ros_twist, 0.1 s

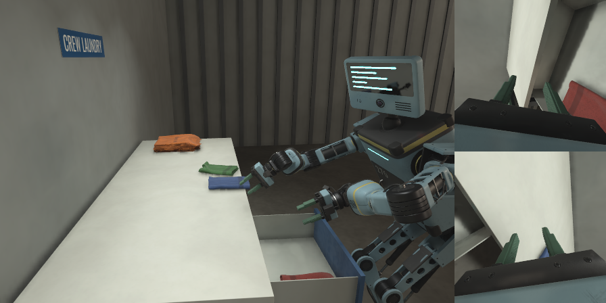R 736 -80 907, 77 -9 -63, 62 -8 78, 49. L 541 172 893, 92 -1 -38, -38 1 -92, 56. Base. Camera 882 1230 1489, -4 -95 -29, -100 5 -2

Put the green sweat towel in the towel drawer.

right_twist: {linear: {x: 0.000, y: 0.000, z: 0.000}, angular: {x: 0.00, y: 0.00, z: 0.00}}
right_gripper: {position: 0.049}
left_twist: {linear: {x: 0.000, y: 0.000, z: 0.000}, angular: {x: 0.00, y: 0.00, z: 0.00}}
left_gripper: {position: 0.056}
cmd_vel: {linear: {x: 0.030, y: -0.168}, angular: {z: -0.01}}
